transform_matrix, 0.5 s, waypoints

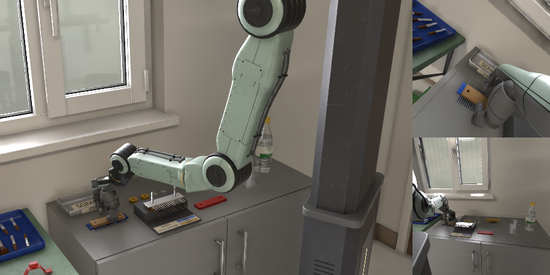R 614 -74 815, -5 5 -100, 89 -46 -7, 20, tips 22 29 128, 23 84 130, 8 52 89, -13 48 79. Base. Camera -319 1050 1653, 43 -83 -36, -88 -47 2
matrix: 0.459 0.887 -0.055 0.614 0.888 -0.456 0.055 -0.074 0.023 -0.074 -0.997 0.815; gripper: 0.020; thumb: 0.022 0.029 0.128; index: 0.023 0.084 0.130; middle: 0.008 0.052 0.089; ring: -0.013 0.048 0.079
base: 0.000 0.000 0.000

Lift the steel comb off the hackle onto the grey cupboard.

matrix: 0.459 0.888 -0.031 0.518 0.889 -0.458 0.022 -0.165 0.006 -0.038 -0.999 0.908; middle: 0.008 0.052 0.090
